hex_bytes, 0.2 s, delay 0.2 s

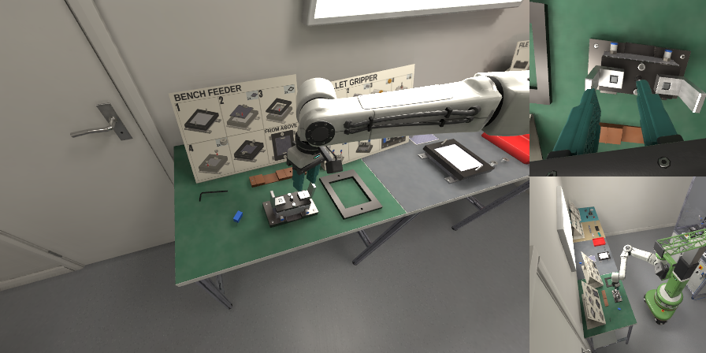R 109 427 334, 5 100 -6, -83 0 -56, 38. Base. Head -22 50. Camera 569, 0 77 64, 100 0 0

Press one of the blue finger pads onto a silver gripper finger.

76B8E67E58818D85288DE800800800800800
